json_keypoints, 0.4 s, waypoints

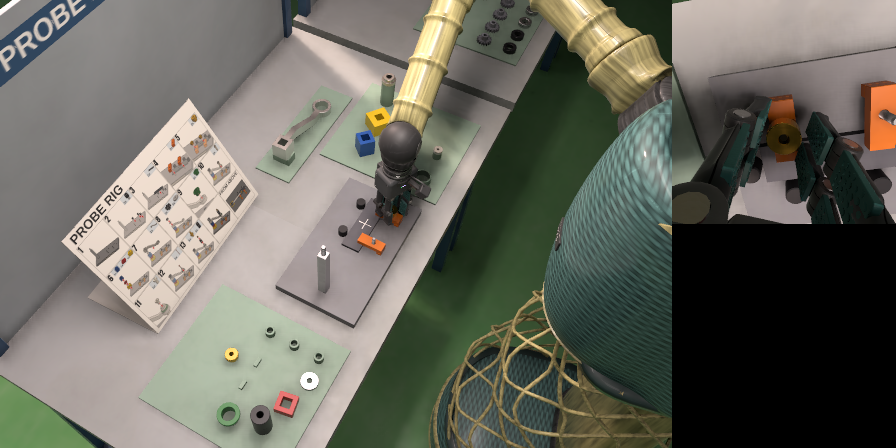R 530 -139 60, -1 0 -100, 60 80 0, 35. Base. Camera 401 727 1281, 16 -53 -83, -95 -31 1
{"arm": {"points": [531.4, -139.4, 179.5, 513.8, -161.0, 59.6, 546.4, -117.2, 59.4]}, "base": [0.0, 0.0, 0.000]}

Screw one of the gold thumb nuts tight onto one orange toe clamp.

{"arm": {"points": [530.8, -140.3, 180.3, 535.7, -167.0, 60.2, 525.0, -113.4, 60.3]}, "base": [-0.1, 0.0, 0.000]}
